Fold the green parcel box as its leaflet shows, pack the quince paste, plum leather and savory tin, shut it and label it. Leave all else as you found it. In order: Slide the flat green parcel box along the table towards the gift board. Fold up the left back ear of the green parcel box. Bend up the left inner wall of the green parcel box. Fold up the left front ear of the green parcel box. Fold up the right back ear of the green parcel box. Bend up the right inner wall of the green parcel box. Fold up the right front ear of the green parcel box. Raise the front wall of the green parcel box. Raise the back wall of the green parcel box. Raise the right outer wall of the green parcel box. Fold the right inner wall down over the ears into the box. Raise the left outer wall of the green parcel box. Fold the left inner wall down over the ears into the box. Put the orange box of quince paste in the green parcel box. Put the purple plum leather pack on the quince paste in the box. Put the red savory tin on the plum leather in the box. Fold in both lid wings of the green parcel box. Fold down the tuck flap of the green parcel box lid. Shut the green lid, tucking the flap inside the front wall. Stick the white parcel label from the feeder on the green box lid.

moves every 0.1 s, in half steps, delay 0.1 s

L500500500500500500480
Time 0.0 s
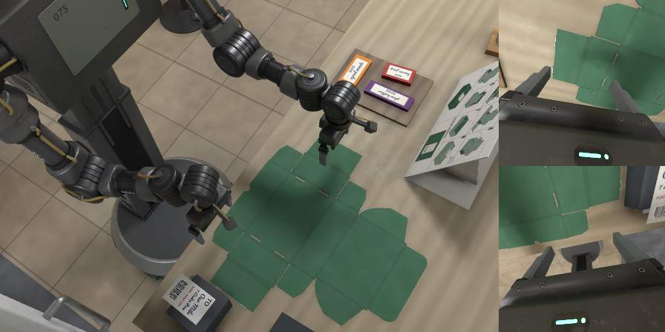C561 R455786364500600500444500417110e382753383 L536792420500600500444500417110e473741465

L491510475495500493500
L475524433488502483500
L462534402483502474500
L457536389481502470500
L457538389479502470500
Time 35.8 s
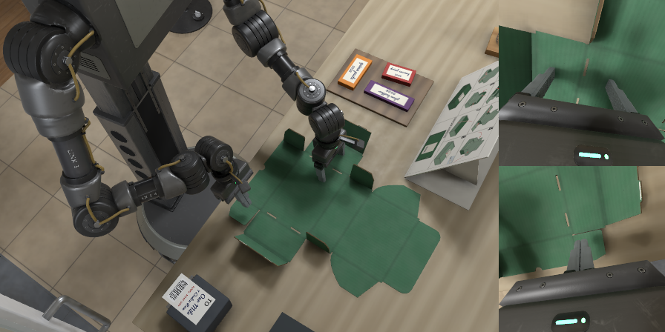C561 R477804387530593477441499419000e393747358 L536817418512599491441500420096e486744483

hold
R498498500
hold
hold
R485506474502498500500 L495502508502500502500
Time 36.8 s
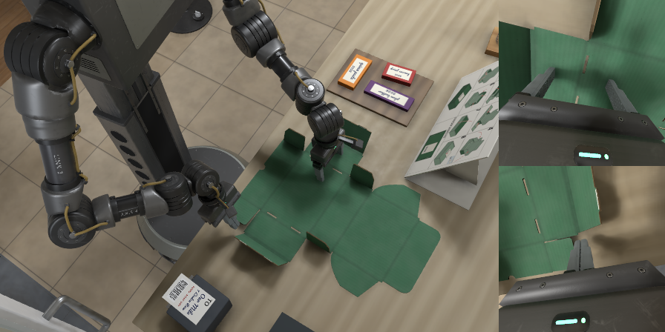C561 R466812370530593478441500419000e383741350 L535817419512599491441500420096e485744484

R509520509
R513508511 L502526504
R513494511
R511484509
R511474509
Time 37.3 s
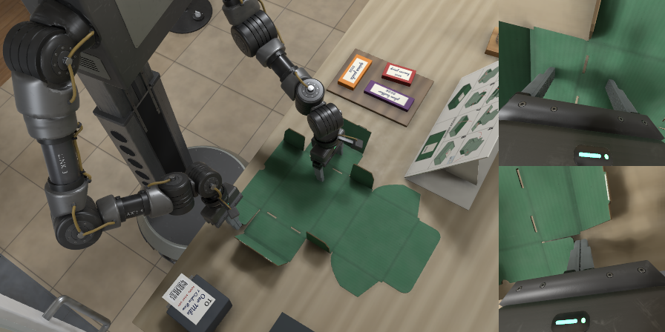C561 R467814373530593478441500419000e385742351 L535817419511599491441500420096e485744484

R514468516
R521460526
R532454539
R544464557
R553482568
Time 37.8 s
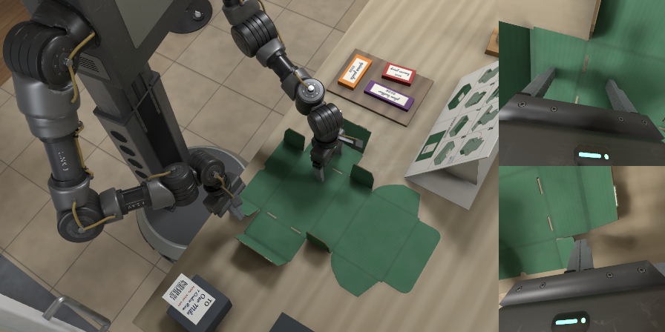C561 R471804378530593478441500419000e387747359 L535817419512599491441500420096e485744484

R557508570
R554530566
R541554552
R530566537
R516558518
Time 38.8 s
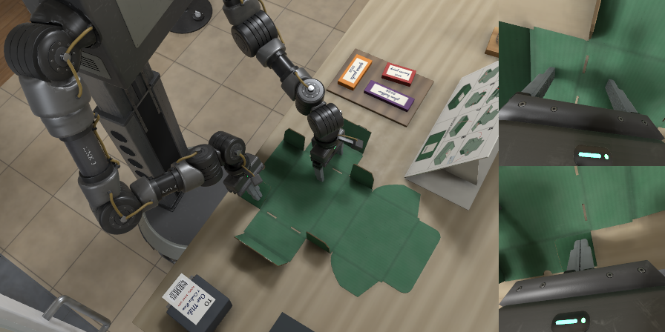C561 R479809390530593478441500419000e396747360 L535817419511599492441500420096e485744484

R437504463503500506500e425500506
R436516516503500506500e462488478
R439524548503500506500e489484467
R444524555503500506500e498488476
R476518560
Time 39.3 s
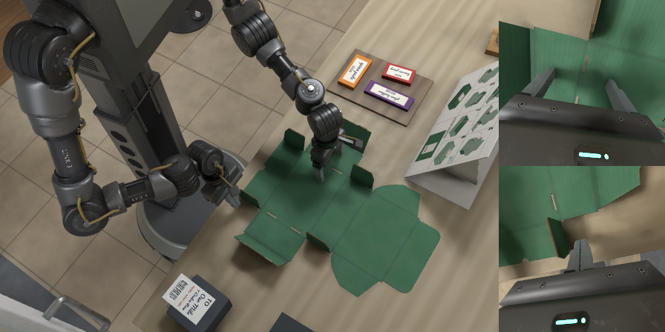C561 R463810389525595482441500419000e386746358 L535817419511599491441500420096e485744484

R512512562502500504500
R526506543
hold
hold
hold
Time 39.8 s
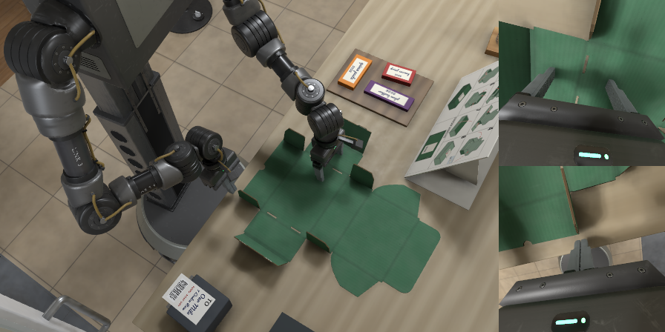C561 R463812399523596482441499419000e391748361 L535817419511599491441500420096e485744484

R504502498
hold
hold
R508504499
hold
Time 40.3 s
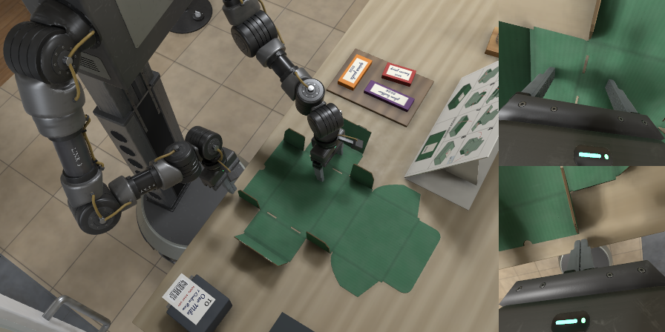C561 R463812399523596483441500419000e391748361 L535817419511599491441500420096e485744484

hold
hold
R515500491 L502530504
R526494487 L502532504500498500500
R530480485
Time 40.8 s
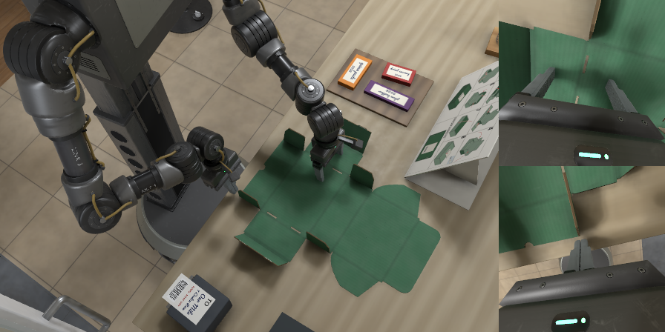C561 R466812398524596483441500419000e391749363 L535817419512599491441500420096e485744484

R530466485 L502534504
R534456477
R545454470
R558458462 L499534506502500502500
R571466455
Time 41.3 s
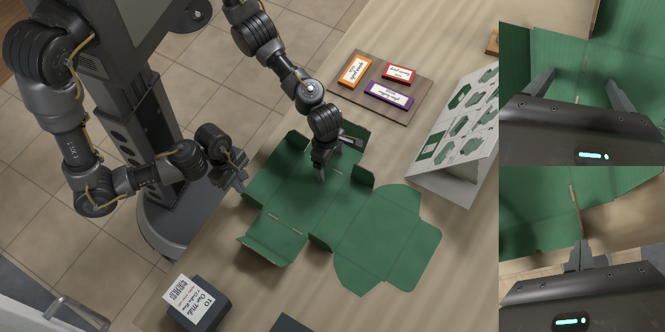C561 R473801393523596483441500419000e389753377 L535817418512599491442500419096e485744483

R580480448
R584496444
R582510444 L499534506500502500500
R573518451 L499532506496502496500
R550518467 L499532506489502485500
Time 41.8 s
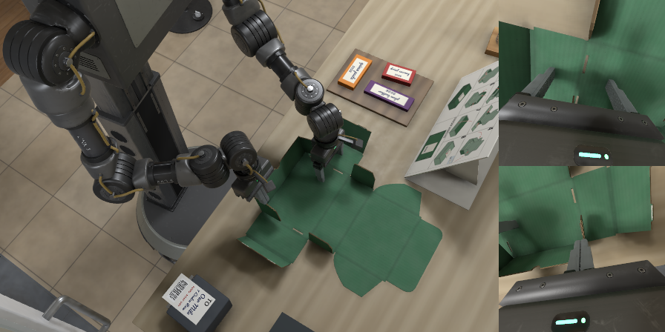C561 R490798381523596483441500419000e403754382 L535817418514599490442500419096e485744485

L501532506484502476500
R509504495 L502532504481502472500
R507496495498500498500 L502534504481502472500
R513484487495500491500 L502536504488502483500
R522474478491500485500
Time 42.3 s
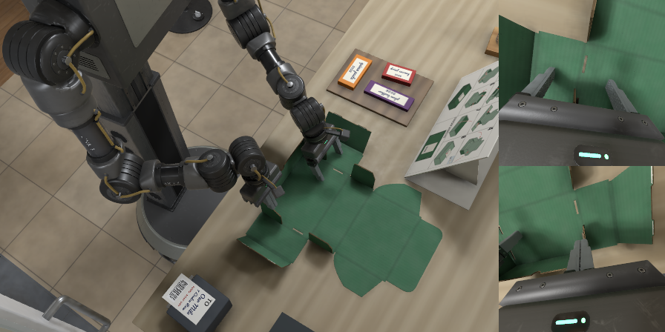C561 R493797379525595481441500419000e404753380 L535817418533591476442500419096e481749497

R548480463491500487500
R574492449495500491500
R590500441496500496500
R593502439
R593500437496500498500e577470472
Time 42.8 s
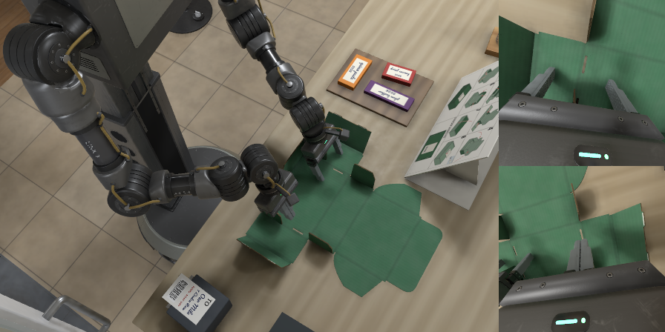C561 R509794367532592476441500419000e415749372 L535817418533592477442500419096e481749497

R591502437496500496500e576466468
R591502437496500496500e574462467
R589504439498500496500e573462475
R580510446e568460481
R567524457
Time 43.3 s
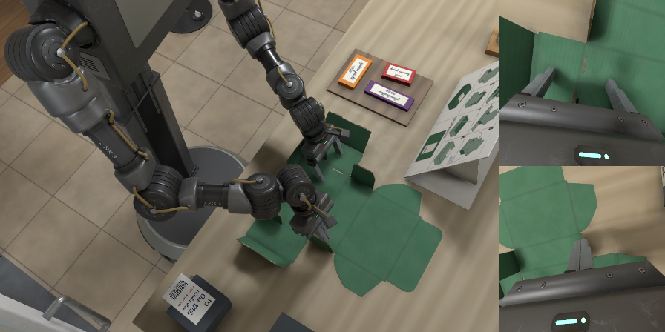C561 R529794352535590474441500419000e434740364 L535817418533592477442500419096e481749497

R545552470502498504500
R528574483505498507500
R511588495507500511500
R504584502507500511500
R495558506505500507500
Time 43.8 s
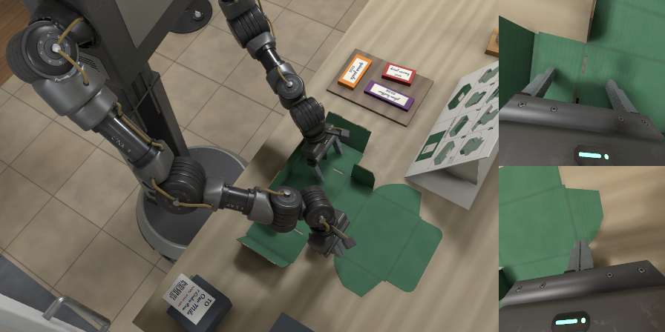C561 R535810348530593478441500419000e447733367 L535817418533592477442500419096e481749497

R489526509
R478480518
R463452528
R456440534
R456444534500500502500
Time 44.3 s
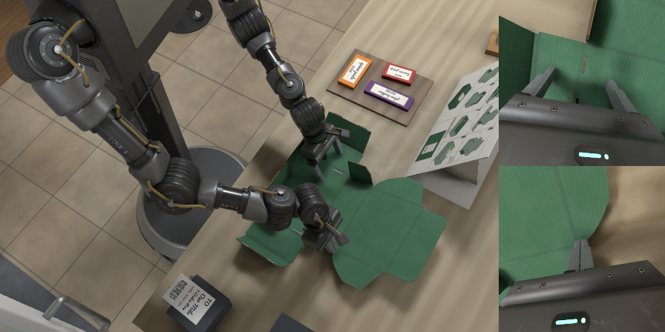C561 R529804353530593479441501419000e438739367 L535817418532592476441500419096e481749497

R450456539
R439470544
R433484549
R426500553
R428522555
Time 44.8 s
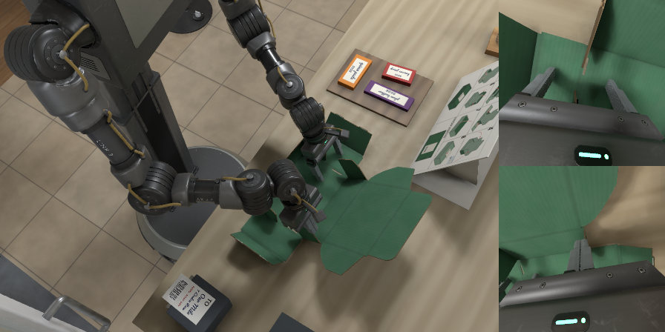C561 R515795363531593478441500419000e422747372 L535817418533591476441500420096e481749497

R433536549
R450538537
R470532521 L501536508498498498460
R489522509 L499530508498498498460
L499522510498498498460
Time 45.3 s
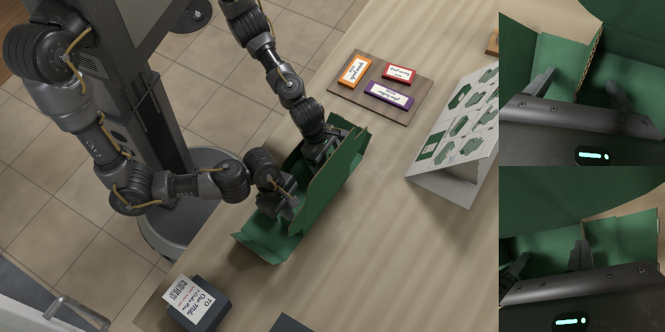C561 R504800372530593479441500419000e412750372 L536816418533591476441500419080e481749497

L497522508498500498460
R498512500 L497522506498500498460
L497522506498500498460
L497522506498498498462
hold
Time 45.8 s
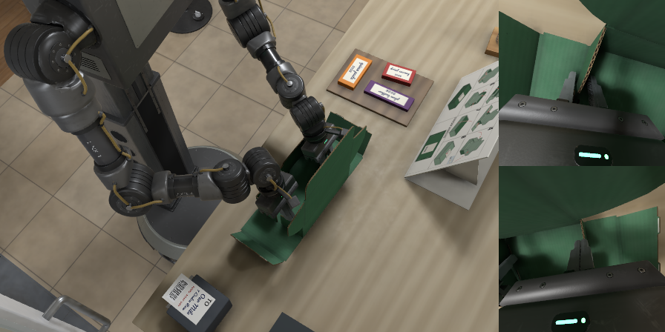C561 R504800372530593479441500419000e412750372 L536816418533591476441500419010e481749497

hold
hold
hold
hold
R500494500502500502540
R495478493500500502540
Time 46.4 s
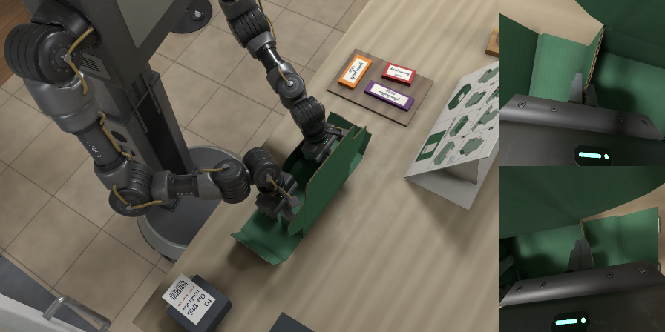C561 R504800372530593479441500419000e412750373 L536816418532591475440500420003e481749497

R469474467498502500540
R438482435496502496540
R418492415496502496540
R417494411496502496527e414506499
R418494413496502496500e423504506
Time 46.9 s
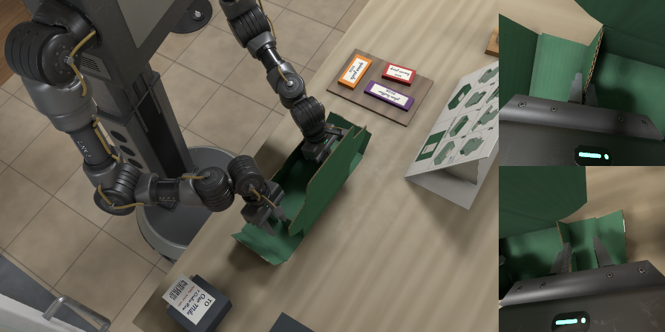C561 R491795359531592477440500420055e397752375 L536816418533591476441500420003e481749498

R418496413494502495500e425500506
R422508418495502493500e421492490
R432526423495502493500e414478457
R454562443497502494500e423466430
R479594472496502496512e450470437
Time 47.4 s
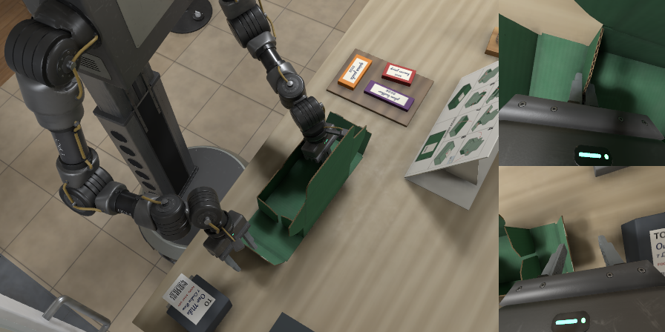C561 R471798340536589473439500421060e377749369 L536816418533591476441500419003e481749497

R504600504e488486465
R521582530498500500524
R534552546
R537526548
R530508537
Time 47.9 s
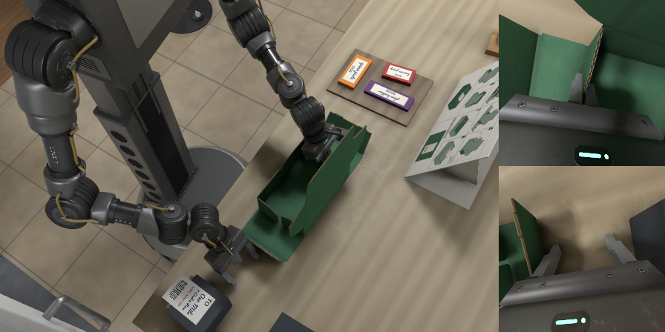C561 R474817343537588472439500421084e380749367 L536816418533591475441500419003e480750498

R522502524
R512502515
R509500511
R509492511
R509484511502498498500
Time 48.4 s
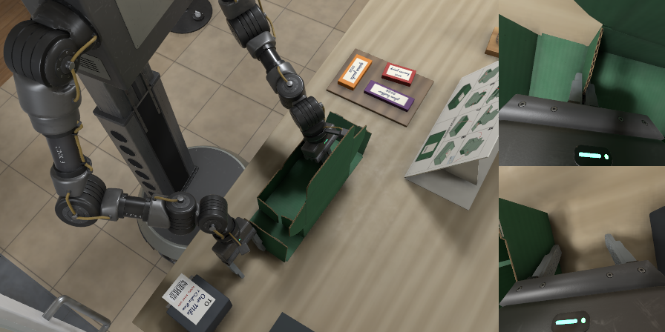C561 R477817347536588471438499421083e382749367 L536816418533591475441500419003e480750498

R513476513509500487500
R514472520519500474494
R521470530524500466500
R530468543526500464486
R541470554526502464500
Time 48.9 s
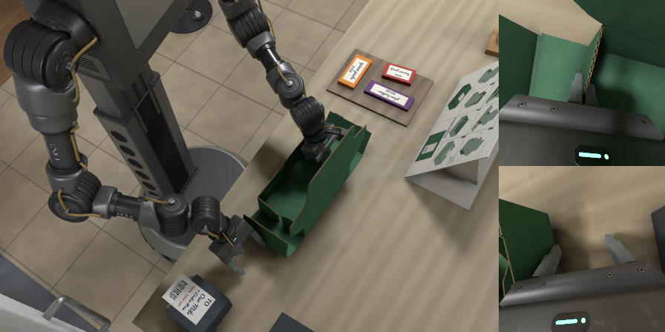C561 R479810350551584480439518423069e376750373 L536816418533591475441500419002e480750498

R544470561526502464492
R547480567526502466500
R543480555523504468500e497506530
R527466533521504472500
R513452513516504480494
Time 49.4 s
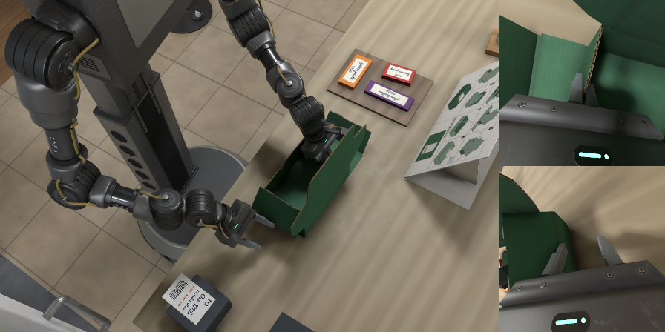C561 R489803363572569493446550432059e374751380 L536816419533591475441499419002e480750498

R518464520509502487500 L496522502
R532492539502500496500 L496522502500500498500
R545510553495498506500
R545512551491496513500
R544512545485494525500 L496522504
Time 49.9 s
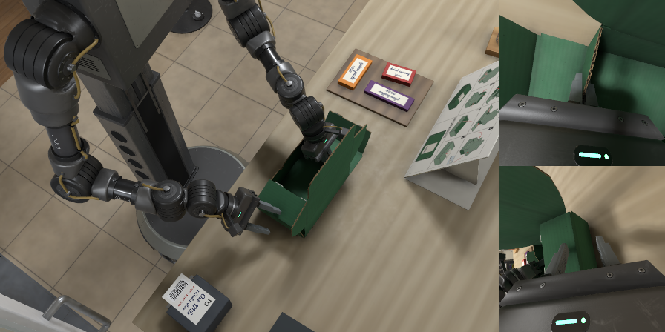C561 R495798371576564494449555434052e379753386 L536816419534591475441500419003e481749498

R538510538481494532500
R530510525476494538500
R520512516476494538500
R515516510478494538500e572496463
R513522507478494536500
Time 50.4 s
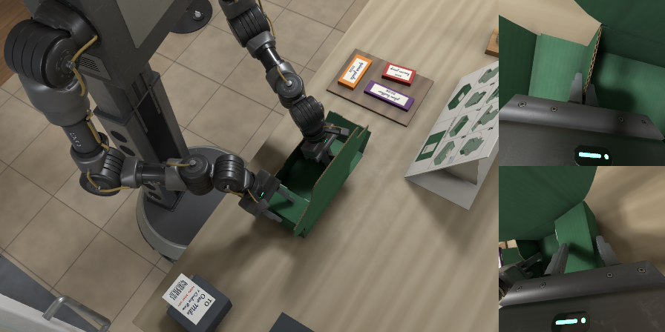C561 R502799377557581485441528424054e395755385 L536816419534591475441500419003e480750498

R512532505478496538500 L496522502
R510540503480498534500
R508530501488498523500
hold
hold
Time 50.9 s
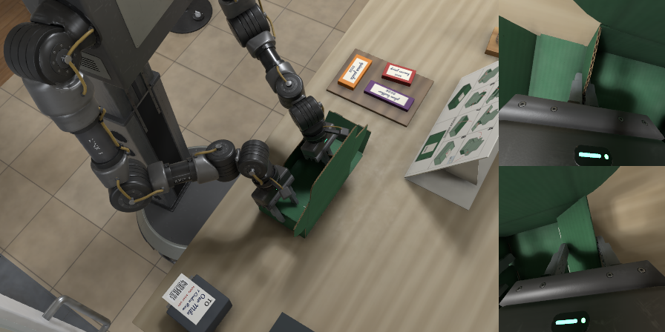C561 R503805378535590473439500421053e410751376 L536816419534591475441500419003e480750498

R504508500500500500497
R502506500500500502496
R502506500500500502509
hold
hold
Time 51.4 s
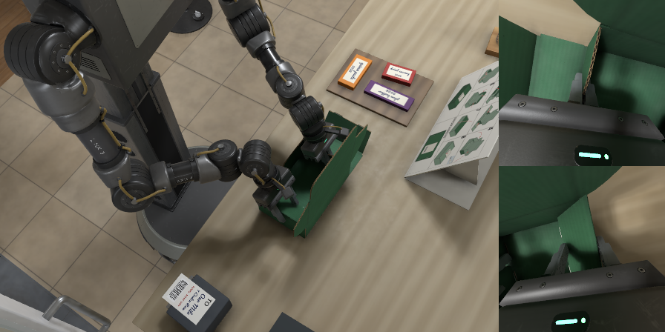C561 R503805378535590473439500421053e410751376 L536816419534591475441500419003e480750498

hold
hold
R500514496500500500490
R497524490
R495534487
R497536488
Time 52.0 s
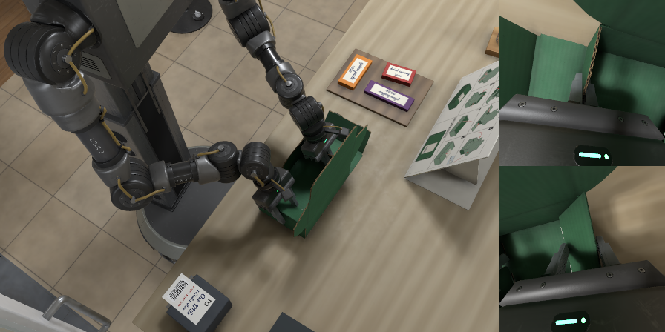C561 R503808377535590473439500421043e409752378 L536816419534591475441500419003e480750498

R499534492
R503522494
R502510496500500500493
hold
R502502498 L502502498
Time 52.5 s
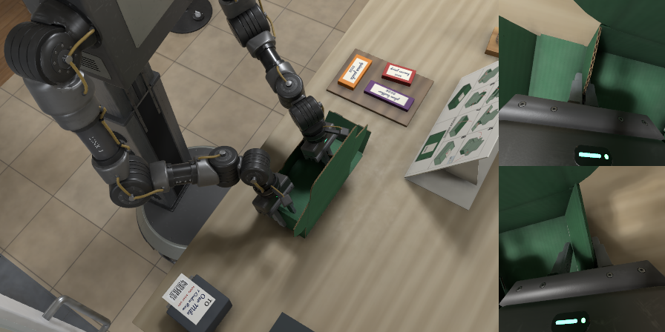C561 R503812376535590473439500421037e408752379 L536816419534591475441500419002e480750498

hold
hold
hold
hold
R502506498500498502500 L500508500
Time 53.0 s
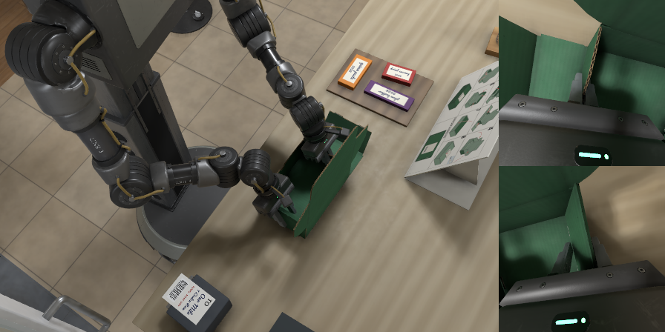C561 R503812376535590473439500421037e408752379 L536816418534591475441500419002e480750498

R505512494500494502500 L500514500
R500512484 L500516500
R494510475
R492508475
R494506479498502500471
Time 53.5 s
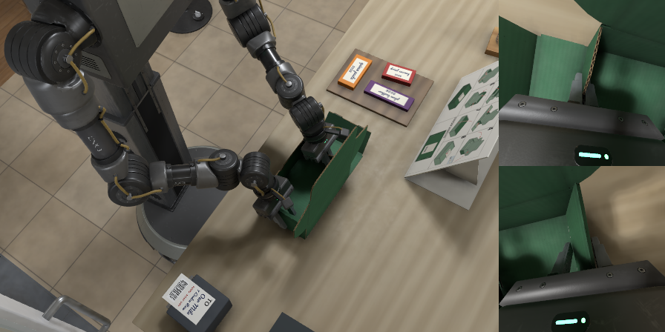C561 R503813374535590475442500419037e407753380 L536816418534591475441500419002e481749497

hold
hold
hold
hold
hold
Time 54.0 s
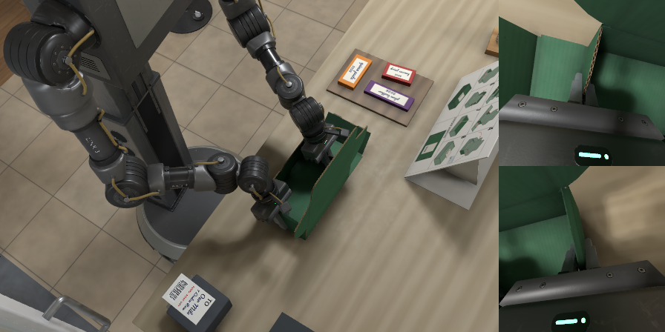C561 R501813372535590475441500419012e406753379 L536816418534591475441500419002e481749498

R506504503498500500500
L501514506
R506510503
R506524503
R506536503 L502514504
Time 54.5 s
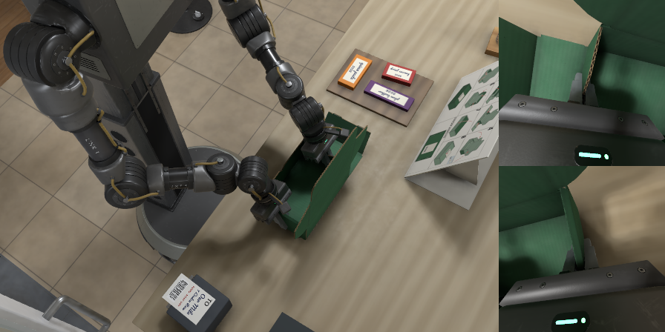C561 R501813372536590474441500419010e406753379 L536816418534591475441500419002e481749498

R506542503
R506544503500500502503 L502514502500500500500
R508544503
R508544503
R508544501
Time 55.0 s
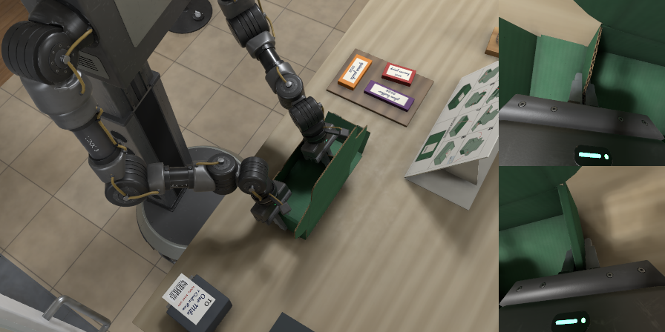C561 R501815372535591476442500419013e407753380 L536816418534591475441500419002e481749497

R508540499
R508540497 L502516502
R508540497
hold
hold
R508516497494502495495
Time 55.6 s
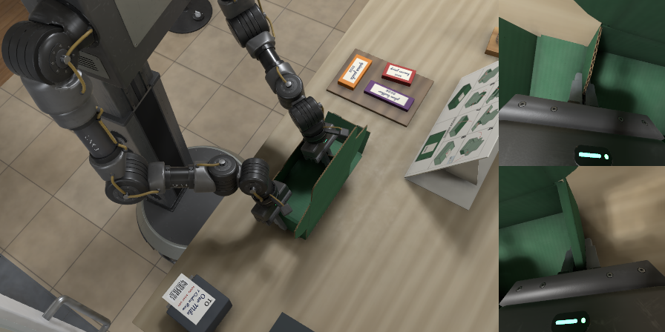C561 R501815373534591477442501419013e407753381 L536816418534591475442500419002e481749497

R506496499
R508492499
R508496499
hold
R508500501
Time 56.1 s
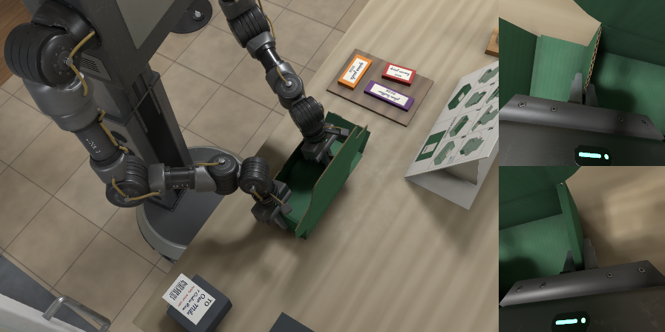C561 R501814372534591475442500419009e407753380 L536816418534591475442500419002e480750498

R508512501
R508524501
R506532501
R506538501498500498504
R506542501
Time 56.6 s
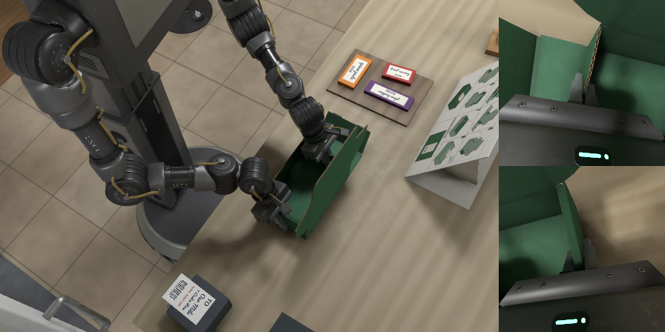C561 R501815372535590475441500419010e407753380 L536816418534591476442500419002e481749497

R506544501
R506544499
R506544497
R506544497
hold
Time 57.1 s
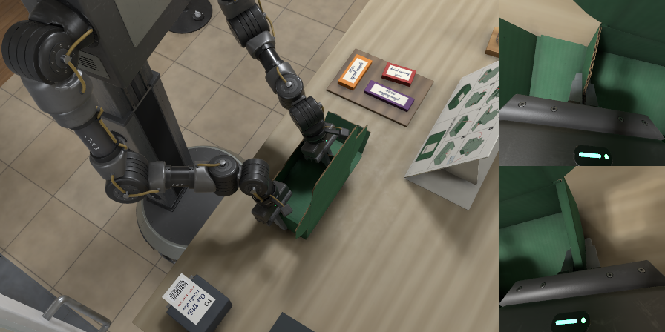C561 R501816373534591477442501419014e407753382 L536816418534591476442500419002e481749497

R506544497492502495500
hold
hold
hold
R511528495492502495495 L502506502500502500540
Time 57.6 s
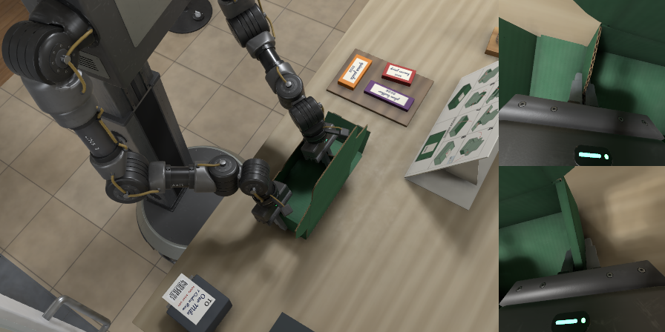C561 R501816373534591477442501419014e407753382 L536816418534591476442500419002e481749497

R513516493 L502498502500502500540
R513514491 L502496500500500500540
R513514493 L504490498498500500540
L502458498498500500528
L502422500
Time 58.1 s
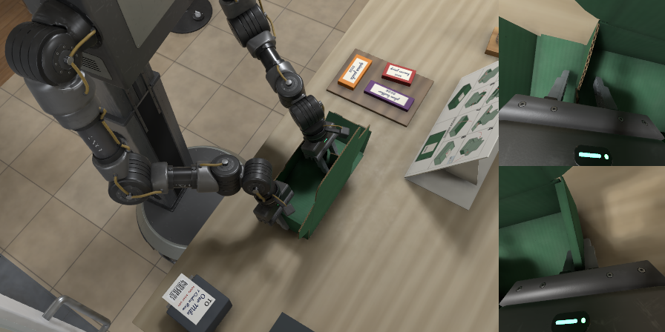C561 R502816372533591476442500419010e408753381 L536813419534591475442500419060e480750499

L502400504500498500500
L504404519500496500524
L522438544
L541476569
L554500584
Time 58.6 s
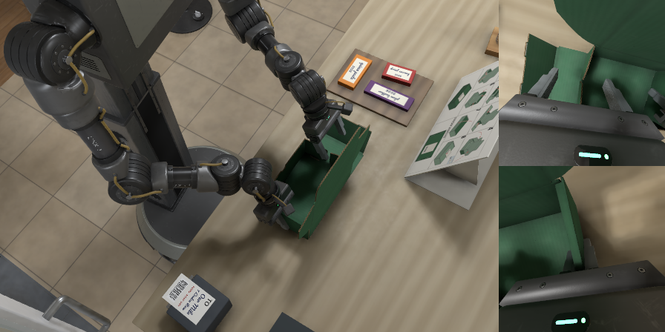C561 R502815372533591476442500419010e408753381 L539794427535591475443500418084e478751505

L556502586
L556500584500500498500
L556500584
L556500584
L554504584
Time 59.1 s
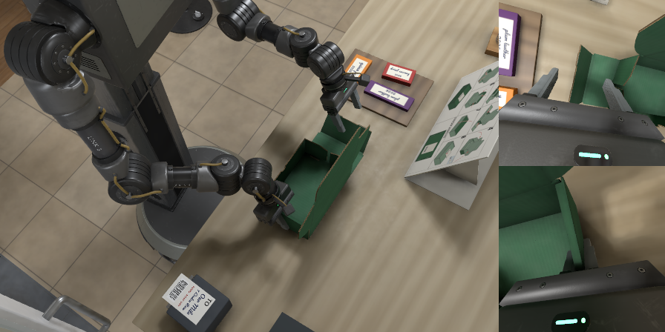C561 R502815372533591476442500419010e408753381 L553794448535590475443500418084e472753508

L550520578498498496500
L545544567497498494500
L532570543
L514588518498500498500
L488592479
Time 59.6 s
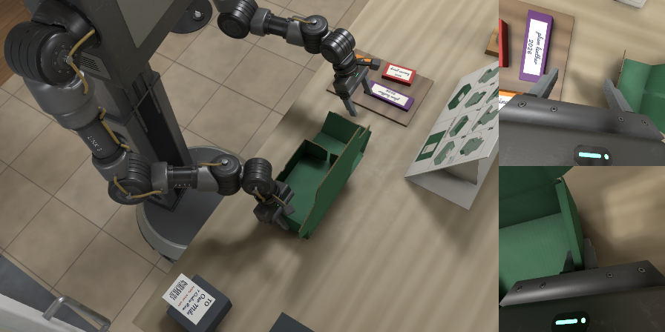C561 R502815372533591476442500419010e408753381 L562806462538589473443499418084e473753512

L467580450
L460554436
L464526444
L474508457
L483504472
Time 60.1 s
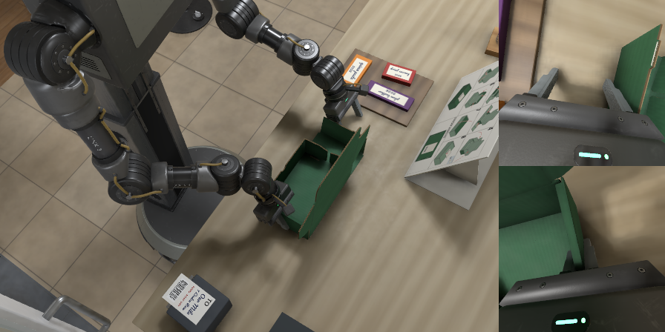C561 R502815372533591476442500419010e408753381 L553817450538588473443500418084e472753510

L494502483
L495500487
L495492487
L495484487498502502500
L494478483485502505500
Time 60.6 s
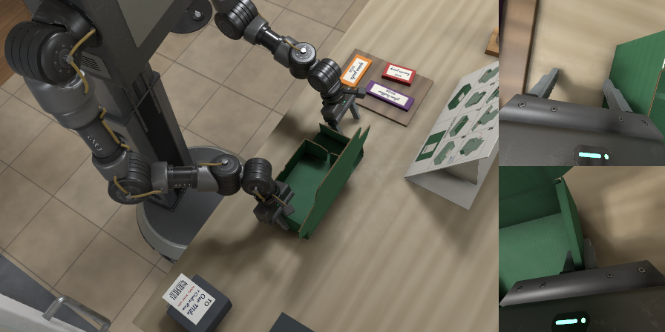C561 R502815372533591476442500419010e408753381 L553815449539588474444500417083e471753510

L490474479471500509494
L481472470461500510500
L472470457459500512485
L464472444459498512500
L460472440459498512492
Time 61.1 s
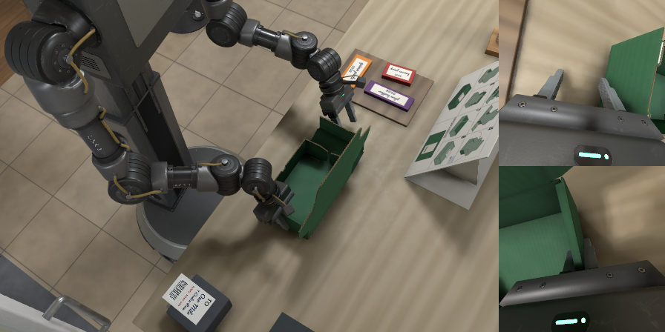C561 R502815372533591476442500419010e408753381 L549807444533580450446472420067e463754502

L455482433458498514500
L464480442461496512500e486498478
L480466464467496511500e497498492
L491452485475496508494e502500498
L488464477485498505500e498500504
